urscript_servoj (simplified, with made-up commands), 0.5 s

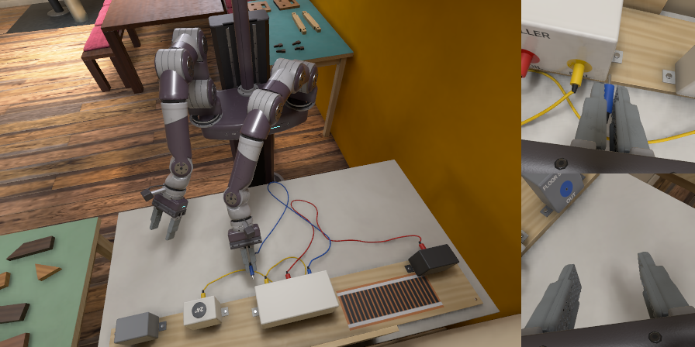R joints 15 -11 82 76 70 -21 132, 475 -375 161, 51 -48 -71, -68 -73 0, 59. L joints -38 59 21 58 89 -28 119, 625 -123 100, 75 1 -66, 1 -100 0, 11. Torso joints 729. Base. Camera 883 -107 897, -60 8 -79, 20 98 -5
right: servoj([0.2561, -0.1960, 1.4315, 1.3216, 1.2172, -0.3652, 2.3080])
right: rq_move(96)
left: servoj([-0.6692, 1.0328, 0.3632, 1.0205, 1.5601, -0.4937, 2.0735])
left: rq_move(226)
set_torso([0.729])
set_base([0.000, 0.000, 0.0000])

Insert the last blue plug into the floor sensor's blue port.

right: servoj([0.2607, -0.1947, 1.4335, 1.3177, 1.2134, -0.3614, 2.3088])
left: servoj([-0.6715, 1.0374, 0.3586, 1.0184, 1.5661, -0.4963, 2.0676])
left: rq_move(255)
set_base([0.000, -0.038, 0.0000])
